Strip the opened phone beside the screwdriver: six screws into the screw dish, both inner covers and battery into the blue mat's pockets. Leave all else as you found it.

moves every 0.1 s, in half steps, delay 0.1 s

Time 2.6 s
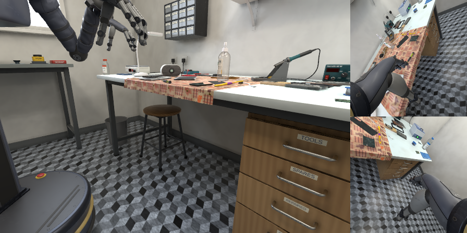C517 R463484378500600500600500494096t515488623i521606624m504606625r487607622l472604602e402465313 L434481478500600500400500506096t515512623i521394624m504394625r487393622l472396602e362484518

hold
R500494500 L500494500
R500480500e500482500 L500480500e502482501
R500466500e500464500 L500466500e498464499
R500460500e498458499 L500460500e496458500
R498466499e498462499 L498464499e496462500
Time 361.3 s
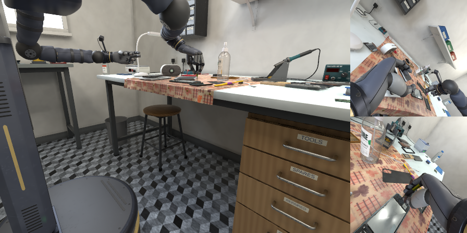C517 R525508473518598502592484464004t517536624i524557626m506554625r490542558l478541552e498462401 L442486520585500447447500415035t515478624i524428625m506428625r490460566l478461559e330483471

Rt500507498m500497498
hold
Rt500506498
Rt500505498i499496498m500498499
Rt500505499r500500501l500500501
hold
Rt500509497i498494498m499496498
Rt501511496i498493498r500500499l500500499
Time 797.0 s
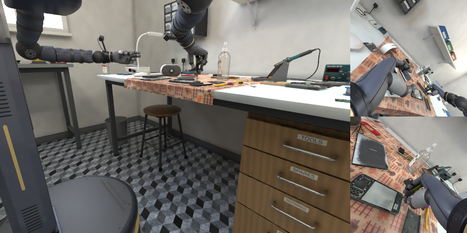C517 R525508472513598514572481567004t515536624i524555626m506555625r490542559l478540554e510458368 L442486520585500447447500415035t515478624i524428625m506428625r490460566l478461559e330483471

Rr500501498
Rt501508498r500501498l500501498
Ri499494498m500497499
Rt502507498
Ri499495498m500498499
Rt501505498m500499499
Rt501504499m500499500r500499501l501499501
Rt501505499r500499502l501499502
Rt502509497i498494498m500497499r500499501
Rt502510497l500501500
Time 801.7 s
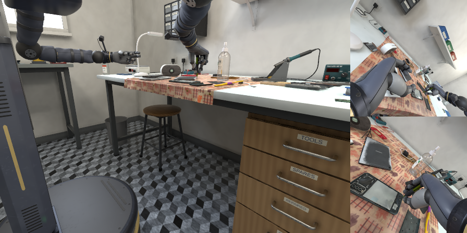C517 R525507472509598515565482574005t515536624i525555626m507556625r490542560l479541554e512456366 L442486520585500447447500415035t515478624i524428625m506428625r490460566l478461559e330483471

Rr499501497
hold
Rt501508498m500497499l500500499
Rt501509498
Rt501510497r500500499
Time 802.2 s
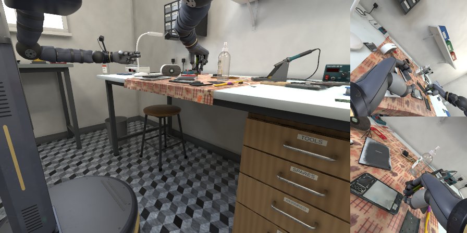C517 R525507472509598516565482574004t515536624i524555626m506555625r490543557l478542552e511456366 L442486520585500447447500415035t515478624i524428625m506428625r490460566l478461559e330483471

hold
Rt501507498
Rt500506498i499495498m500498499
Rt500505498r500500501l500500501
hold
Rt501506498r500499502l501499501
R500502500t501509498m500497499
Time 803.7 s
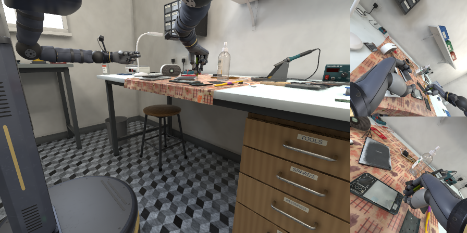C517 R525507472510598516565482574004t515536624i524555626m506555625r490543556l478542551e511456366 L442486520585500447447500415035t515478624i524428625m506428625r490460566l478461559e330483471

Rt501506498
Ri499496498r500500501
Rt501506498l501499501
Rt501509497i499494498
Rt501513496i498492497m500496498
Rt502515495i498491497m500495498r500500499l500501499
hold
R500500500
R500498500t501513496
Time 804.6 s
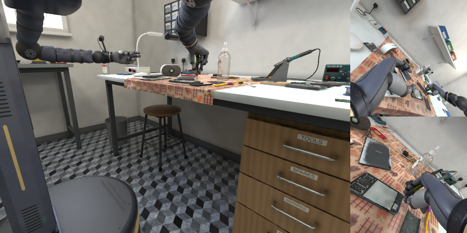C517 R525508472510598516565482574003t515537624i524554626m506555625r490543557l478542551e511456366 L442486520585500447447500415035t515478624i524428625m506428625r490460566l478461559e330483471

R500498500t501510497i498493497m500496498r500501499
R498498499t501507498i498495498m500497499
Rt501506498m500498499
Rr500499501
R500502500t501506498i499495498l500499501
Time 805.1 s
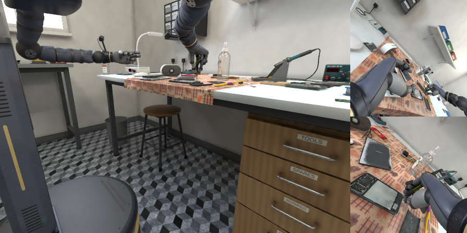C517 R525507472509598516565482574004t515536624i524555626m506555625r490543556l478542551e511456366 L442486520585500447447500415035t515478624i524428625m506428625r490460566l478461559e330483471

R500506500
Rt501508498
Rt501510497i498494498m500497499
Rt501512496i498493497m500496498
Rt501513496i498492497m500495498r499501499l501501499
hold
Rt502513496i498492497
hold
Rt501511496
Rt501510497i498493498m500496499
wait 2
Rt501509498i498494498m500497499
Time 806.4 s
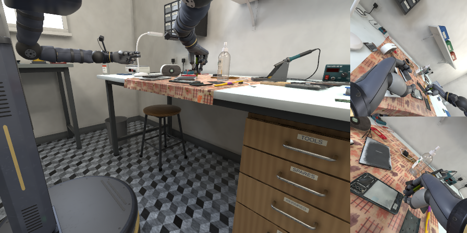C517 R525507472510598516565482574004t515536624i524555626m506555626r489543556l478542551e511456366 L442486520585500447447500415035t515478624i524428625m506428625r490460566l478461559e330483471

Rt501507498i499495498m500498499
Rt501505498i499496498m500499499r500500501l500499501
R500506500t501503499i499497499r500499502l500499502
R499512497r500499503l501499503
R498518496t501507498i499496499m500498499
Rt501511497i498493498m500496499l501500501
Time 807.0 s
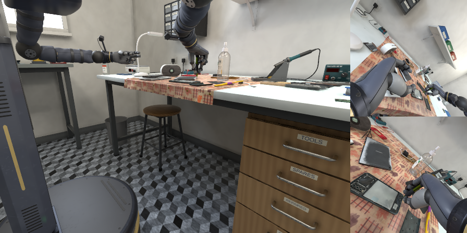C517 R525508472510598516565482574005t515536624i524555626m506556625r490542558l478541553e511456366 L442486520585500447447500415035t515478624i524428625m506428625r490460566l478461559e330483471

Rr500500498l500500499
Ri498493497m500495498r500501497l500501498
Rt502509497m500496498
Rt501507498i499495498m500497499
Rt501506498m500498499
Rt501508498m500497499
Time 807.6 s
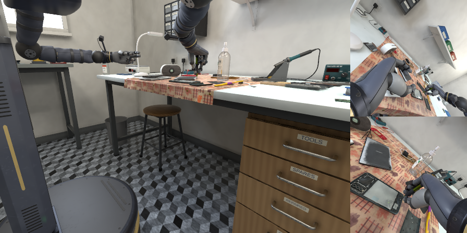C517 R525508472510598516565481574004t515536624i524555626m507556625r490543557l478542552e511456366 L442486520585500447447500415035t515478624i524428625m506428625r490460566l478461559e330483471

Rl500500499
Rt502509497i498494498
Rr500500499
Rt501508498
hold
Rt501509497
hold
Rt501508498i499494498
Rt501507498
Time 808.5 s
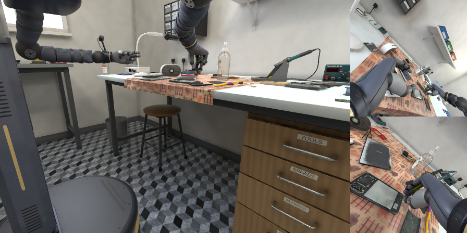C517 R524508472510598516565481574004t515537624i524555626m507556625r490543556l478542551e511456366 L442486520585500447447500415035t515478624i524428625m506428625r490460566l478461559e330483471

R499518497497496501500t502509498
R499518497497492501500t502508498
R500518496499488502500
R500518496499484502500t501506498m500498499
R501518498498480503500t501505498i499495498r500500501l501500501
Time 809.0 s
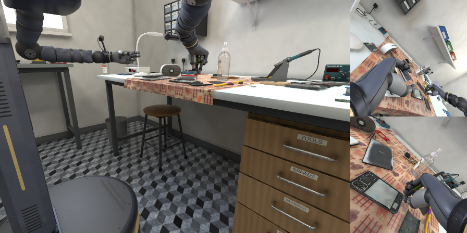C517 R525508472510598517559481578004t515537624i524555626m507556625r490543556l478542551e512455364 L441486520585500447447500415035t515478624i524428625m506428625r490460566l478461559e330483471

R501518498496476502500t501504499m500499500r500500502l501499502
R500518496497472501500t501505499r500499502
R500518496499468502500t501510497i498494498m499496499
R500518496498466503500t502511496m499495498r500500499l500501499
R500518496496466502500t502510497e520460506
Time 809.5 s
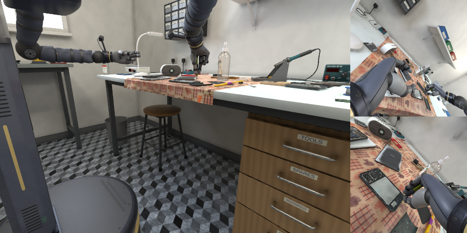C517 R525508472505598519537481591004t515537624i524555626m506556625r490542558l478541553e515450362 L441486519585500447447500415035t515478624i524428625m506428625r490460566l478461559e330483471

R502518497497466501500r500501498
R500518496498466503500
R500518496498466503500t501509497m500496499
R502518497497466501500m501497499e509478520
R502518497497466501500e500504514
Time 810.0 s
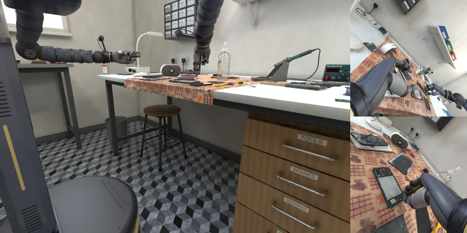C517 R525508472499598519507481598003t515537624i524555626m506555625r490543556l478542551e520437365 L442486519585500447447500415035t515478624i524428625m506428625r490460566l478461559e330483471

R502518497497466501500t501508498
R501518498497464501500t500507498
R499518497499464502500m500497499
R499518497499466502500t500506498i498495498m500498499
R499518497497468501500r500500501
